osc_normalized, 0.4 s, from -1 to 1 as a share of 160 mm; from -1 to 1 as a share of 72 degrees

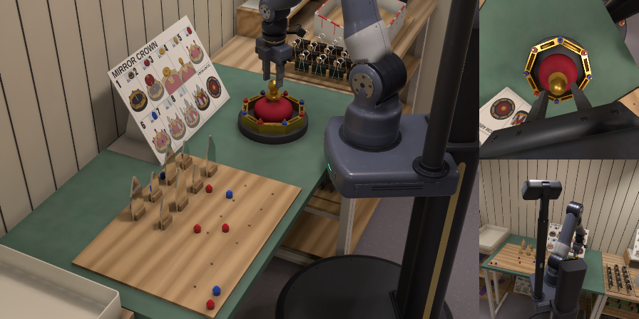R 295 -272 163, 0 0 -100, -59 80 1, 46. Base. Camera 455 1448 1119, -3 -81 -59, -100 4 -1

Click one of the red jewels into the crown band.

[0.134, 0.239, 0.148, -0.002, 0.000, 0.161, 0.38, 0.000, 0.000, 0.000]
